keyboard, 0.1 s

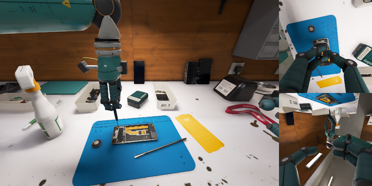R 220 115 142, -87 0 49, -49 1 -87, 33, tips 0 -26 130, 12 25 131, -12 24 131. L -74 185 262, -1 100 -1, 11 1 99, 0, tips 0 9 145, 12 -7 147, -12 2 144. Base. Head -1 29. Camera 1047, 0 48 88, 100 0 0

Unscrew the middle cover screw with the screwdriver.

L> w1 q4
